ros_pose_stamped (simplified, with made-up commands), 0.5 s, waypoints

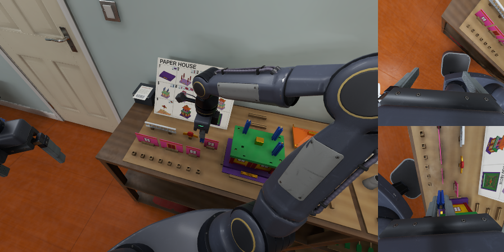R 393 -181 219, 0 0 -100, 84 -55 0, 15. L 324 278 362, 0 0 -100, 0 -100 0, 110. Base. Camera 45 -22 727, 60 -18 -78, -29 -96 0
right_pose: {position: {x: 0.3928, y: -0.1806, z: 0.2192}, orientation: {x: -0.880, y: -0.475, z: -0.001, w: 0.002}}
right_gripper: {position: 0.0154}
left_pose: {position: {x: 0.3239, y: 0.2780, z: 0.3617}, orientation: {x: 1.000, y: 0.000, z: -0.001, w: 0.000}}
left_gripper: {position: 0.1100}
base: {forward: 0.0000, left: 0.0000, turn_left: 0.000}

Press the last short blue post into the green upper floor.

right_pose: {position: {x: 0.3513, y: -0.2938, z: 0.2314}, orientation: {x: -0.880, y: -0.474, z: 0.000, w: 0.001}}
right_gripper: {position: 0.0004}
left_pose: {position: {x: 0.3237, y: 0.2778, z: 0.3618}, orientation: {x: 1.000, y: 0.000, z: 0.000, w: 0.000}}
